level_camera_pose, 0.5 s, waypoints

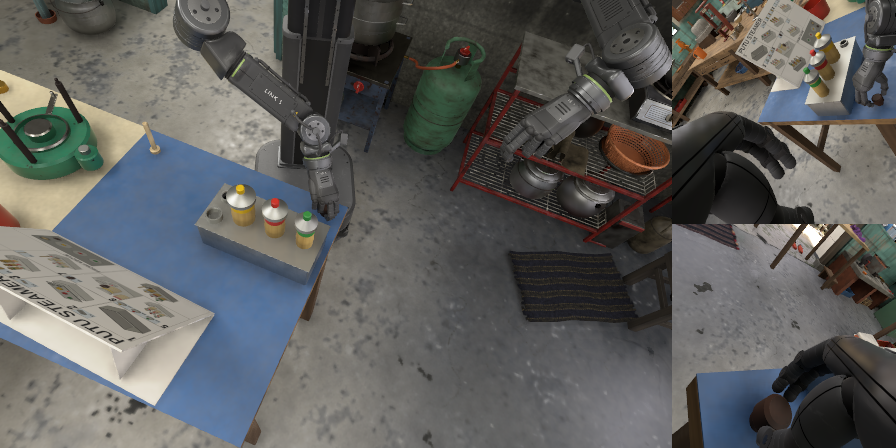R 81 772 524, 0 100 0, 39 0 -92, 30, tips 13 20 104, 20 62 105, 6 63 105, -8 34 55, -18 33 49. L 389 458 464, 0 100 0, 89 0 45, 32, tips 13 -17 105, 20 -62 105, 5 -62 105, -8 -34 56, -18 -33 50. Base. Camera 805, 12 84 52, 99 -14 0
R520693381500600500539500408030t500500500i500500500m500500500r500500500l500500500 L597614366500600500589500545032t500500500i500500500m500500500r500500500l500500500 B500500500

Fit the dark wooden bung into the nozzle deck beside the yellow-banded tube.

R520694381500600500538500408021t500504501i500494500m500493501l500500501
